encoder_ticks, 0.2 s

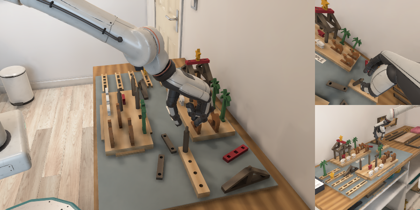R joints 31 21 97 12 32 -39, 658 -301 170, 0 0 -100, 96 -27 0, 35, tips 21 38 176, 34 95 178, 9 95 178, -14 57 94, -30 55 85. Torso joints 501. Base. Camera 280 -807 630, 40 74 -54, 88 -48 -1
2406,2282,3155,2188,2408,1605,35,21,38,176,34,95,178,9,95,178,-14,57,94,-30,55,85,501,0,0,2048

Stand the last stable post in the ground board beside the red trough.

2405,2282,3155,2186,2408,1608,35,22,38,177,34,95,178,9,96,178,-14,57,94,-30,56,84,501,0,0,2048
